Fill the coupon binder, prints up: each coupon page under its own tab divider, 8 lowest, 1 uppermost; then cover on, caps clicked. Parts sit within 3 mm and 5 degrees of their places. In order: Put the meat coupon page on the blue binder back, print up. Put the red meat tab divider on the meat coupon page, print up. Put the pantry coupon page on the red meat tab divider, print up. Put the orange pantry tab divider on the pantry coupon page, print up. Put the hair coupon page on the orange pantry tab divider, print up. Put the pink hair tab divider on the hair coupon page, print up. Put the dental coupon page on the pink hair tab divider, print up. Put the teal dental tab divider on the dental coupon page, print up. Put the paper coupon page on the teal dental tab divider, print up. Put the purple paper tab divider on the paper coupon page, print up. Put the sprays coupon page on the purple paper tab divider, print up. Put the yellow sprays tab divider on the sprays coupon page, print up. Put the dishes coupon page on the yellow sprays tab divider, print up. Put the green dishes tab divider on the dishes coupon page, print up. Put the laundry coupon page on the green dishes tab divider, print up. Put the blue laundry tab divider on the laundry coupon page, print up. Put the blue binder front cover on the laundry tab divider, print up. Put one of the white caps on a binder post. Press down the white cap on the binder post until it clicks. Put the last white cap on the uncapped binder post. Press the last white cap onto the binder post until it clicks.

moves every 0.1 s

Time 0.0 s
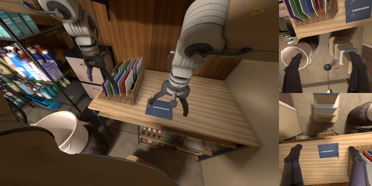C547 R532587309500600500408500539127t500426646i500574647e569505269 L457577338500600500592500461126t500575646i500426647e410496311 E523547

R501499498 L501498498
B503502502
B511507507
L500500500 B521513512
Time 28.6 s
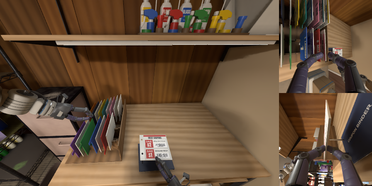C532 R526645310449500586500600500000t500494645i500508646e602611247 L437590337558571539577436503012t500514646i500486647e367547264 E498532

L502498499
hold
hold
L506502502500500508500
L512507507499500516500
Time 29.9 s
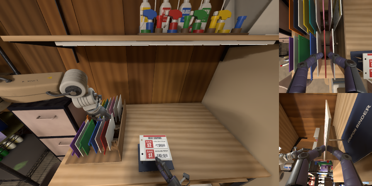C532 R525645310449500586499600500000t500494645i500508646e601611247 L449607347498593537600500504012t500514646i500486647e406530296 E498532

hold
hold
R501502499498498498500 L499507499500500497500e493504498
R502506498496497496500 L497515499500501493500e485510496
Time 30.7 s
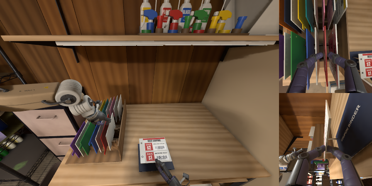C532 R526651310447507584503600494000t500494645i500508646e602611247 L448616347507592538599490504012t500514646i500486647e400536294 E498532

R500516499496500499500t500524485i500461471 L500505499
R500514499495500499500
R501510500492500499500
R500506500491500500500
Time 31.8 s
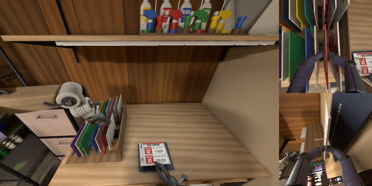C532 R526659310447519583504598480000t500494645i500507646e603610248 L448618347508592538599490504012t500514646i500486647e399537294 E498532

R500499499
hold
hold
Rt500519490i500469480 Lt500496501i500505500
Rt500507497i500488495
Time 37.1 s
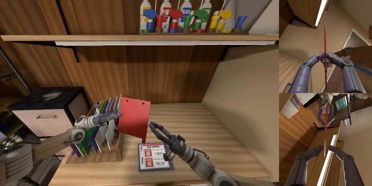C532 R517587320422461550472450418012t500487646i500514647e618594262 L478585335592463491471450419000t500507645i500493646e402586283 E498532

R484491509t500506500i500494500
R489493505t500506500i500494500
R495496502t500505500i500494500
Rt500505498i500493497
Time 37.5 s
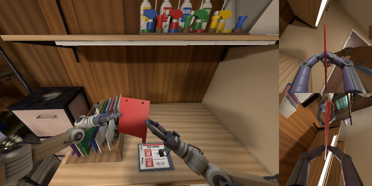C532 R512585323422461550472450418000t500493647i500510648e615595265 L478585335592463491471450419000t500507645i500493646e402585283 E498532

Rt500515491i500477487
R499498499t500525483i500464474
Rt500528481i500461470
Ri500461471
Rt500527483i500461472 Lt500479488i500533478
Lt500492496i500514493
L500499498t500501500i500499500
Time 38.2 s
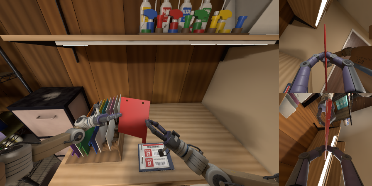C532 R512585323422462550472450418000t500494645i500508646e615595266 L478585335592463491471449419000t500508645i500493646e402586283 E498532

Lt500503500i500497500
Lt500504500i500496500
hold
hold
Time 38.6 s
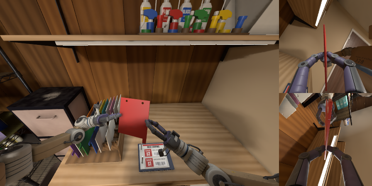C532 R511585323422462550472450418000t500494645i500508646e615595266 L478585335592463491471449419006t500512645i500489646e402586283 E498532

L500498498
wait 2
L499499498
L491502499
R500499499501501499500 L480506500500499501500
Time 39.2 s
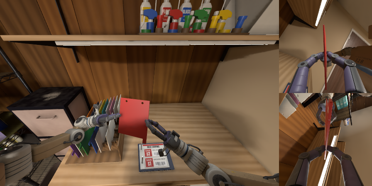C532 R511585323422462550472450418000t500494645i500508646e615595266 L477586335592463491471450419007t500512645i500488646e402586282 E498532

R502502498504502495500 L469510502497496507500
R504505496508504490500 L460513503494491514500i500499500
R505508495513507483500 L461512502492487521500t500501500i500498500
R508512494518509477500 L463511502490484526500t500502501
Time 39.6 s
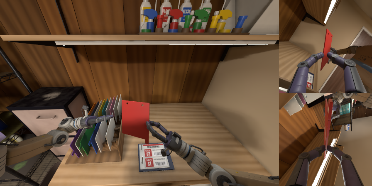C532 R513587323420468551460465415000t500494645i500508646e618592265 L462592337598481505492440421008t500512645i500488646e386576278 E498532

R510514493520510474500 L465511502489482527500
R511515493521511473500 L465512503489481528500
R510517493521511474500 L467512503488482529500t500501500e474449474
R509519493522511473500 L467511503488482529500e481461473
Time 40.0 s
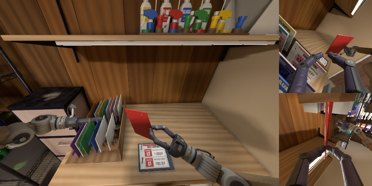C532 R517594321419482555443505418000t500494645i500508646e624588263 L448598340594517529532433433011t500514646i500486646e370550268 E498532

R508523492522511472500 L468511502488482530500e487472477
R508526492521511473500e499505494 L469511503488483529500e495477489
R508531491522511473500 L469512504487482530500e501479500
R508533490522511473500 L470511505488482529500e509478512
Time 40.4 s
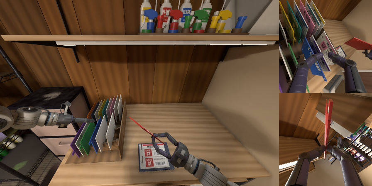C532 R521608318425496566445558440000t500494645i500508646e624590259 L432605342563563545578449463012t500515646i500486646e366540262 E498532

R507537489521512473500 L471512505488482529500
R507541489521512473500 L470512505488481529500
R507543489522511473500 L471514506488482529500e530482538
R506544489522511473500 L474517506489483527500
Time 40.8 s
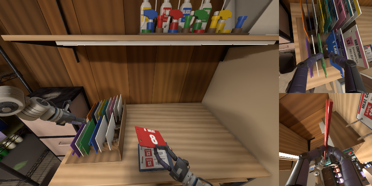C532 R524625314436501577468590472000t500494645i500508646e617600252 L417612345519588543598483492012t500515646i500486646e374530272 E498532

R505545489520511474500 L483520504492488518500
R505544490518510477500 L494520502496494509500
R503536492512507484500 L499514499
R501525496505504492500 L501505499500499501500
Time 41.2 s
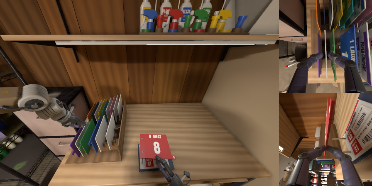C532 R526643310447499585497600499000t500494645i500508646e604610244 L411619346498593537600500504012t500515646i500486646e382530281 E498532

R500513498
hold
R501499500500500500500
R501499500
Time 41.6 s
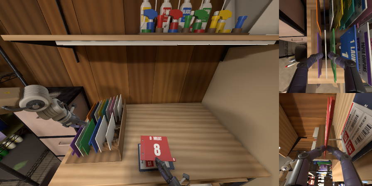C532 R526647310448500586500600500000t500494645i500508646e602612243 L411620346498593537600500504012t500515646i500486646e383531281 E498532

hold
L500499498
R501500498500497498500 L500506498500500497500
R502503497500493497500 L499513499501500493500e489519494
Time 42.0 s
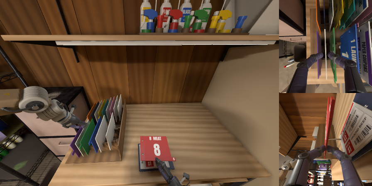C532 R526647310447500585501600500000t500494645i500508646e603611244 L411621346500593537600499504012t500515646i500486646e382532281 E498532

R502507497500494498500 L499517499501500492500e488522493
R501510498499497499500 L498516499501500494500
R500512499497499499500 L499513499500501497500
R501514499496500499500 L500511498
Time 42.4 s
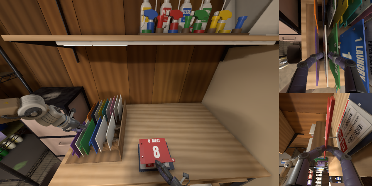C532 R526653309442504582504600497000t500494645i500508646e604611245 L411629346508592537599490504012t500515646i500486646e378539279 E498532

R501514499496500500500 L501505499
R501513499496500500500
R500510499493500500500
R500506500491500499500e507495509
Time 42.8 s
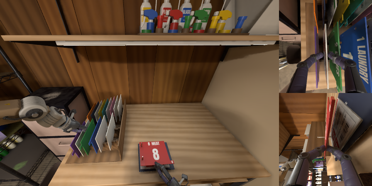C532 R526658309442510581504599491000t500494645i500508646e602611244 L411631346508592538599490504012t500515646i500486646e378540279 E498532

R500502500493500499500
hold
hold
hold
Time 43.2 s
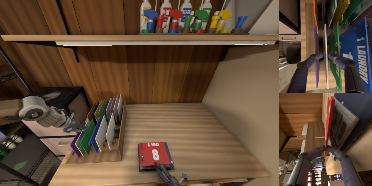C532 R526659309442515580504599484000t500494645i500508646e604610246 L411630346508592538599490504012t500515646i500486646e378540279 E498532

Rt500515492i500476487 Lt500496500i500505500
Rt500501499i500497499
R501498500t500498500i500502500 Lt500496500
Rt500496500i500504500 Lt500495500i500505500
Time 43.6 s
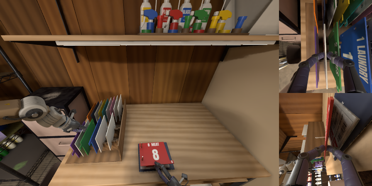C532 R526659310442515580504599484002t500492646i500510647e604610246 L411630346508592538599490504003t500511646i500491646e378540279 E498532

Rt500491500i500509500 Li500505500
Rt500486500i500512500 Lt500499500i500501500
Rt500490500i500510500 Lt500491495i500515492
Ri500505500 Lt500481489i500529482
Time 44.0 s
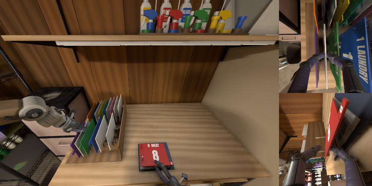C532 R526659310442515580504599484025t500479646i500521647e604610246 L411630346508592538599490504000t500509646i500493646e378540279 E498532

Ri500501500 Lt500473482i500539471
Lt500474483
R500500499496500500500 Lt500474484i500537473
R500502501489500500500 L501499498
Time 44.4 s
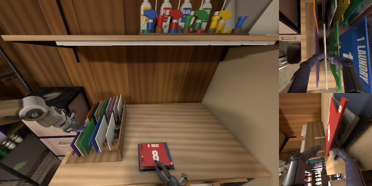C532 R526660310442519580504598480026t500479646i500521647e605610247 L411631346508592538599490504000t500507645i500493645e378540279 E498532

R501503502483500499500
R501504503480500499500
R508502495484499499500 L502493499500500502500
R523498479492499500500 L503483499500500507500
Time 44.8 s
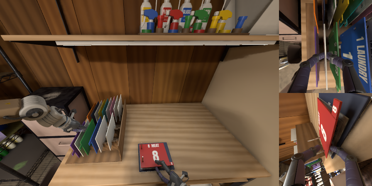C532 R529661309443538573506590457025t500479646i500521647e612604251 L411629345506593537600492504000t500507645i500493645e379539279 E498532

R527488474495499505500 L504470499500500509500
R516475486490498516500i500499500 L504456499500500506500
R503466501485497525500 L502449498
R498461507482496529500 L501446495500500500500
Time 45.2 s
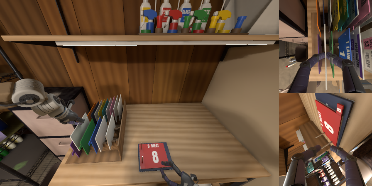C532 R533651304431534565485580442025t500479646i500520647e623595249 L412611345499593538600499503000t500507645i500493645e380530279 E498532

R497460507481495530500 L501447488501502498500
R497458507481495531500 L503446479502503495500
R497459506481496531500 L504448473502504493500e484482469
R497459506481496531500 L504446471502505492500
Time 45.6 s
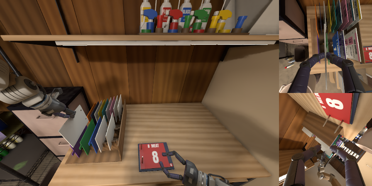C532 R532633307417515553459547422024t500479646i500520647e630586252 L413588336508591541600492498000t500507645i500493645e375521268 E498532

R497459506481496531500 L506448471503506491500
R497460506481495532500e498499506 L511450472504508488500
R497461506481496531500 L519462478506511483500
R497460506481496531500 L530483489508516477500
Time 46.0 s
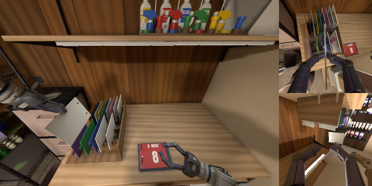C532 R530615310412489547453501412024t500479646i500520647e629585254 L420570327532583546595472483000t500507645i500493645e367521254 E498532

R496459506480496532500 L538499498510519473500
R496461506481496530500 L540508504511519471500
R492461508483496528500 L541512506512519470500
R485462512485497524500 L542513507512519470500
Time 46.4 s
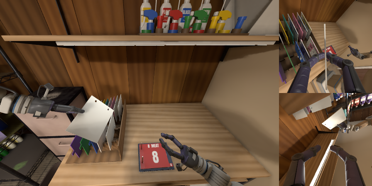C532 R528600313418468548464464414024t500479646i500520647e626590253 L437573328569559542573446457000t500507645i500493645e362536249 E498532

R480467514489498518500 L542514507513519470500
R481478512495499509500 L541515508513518470500
R487488508499500503500 L541515508512518470500
R495495503 L543515507512518470500
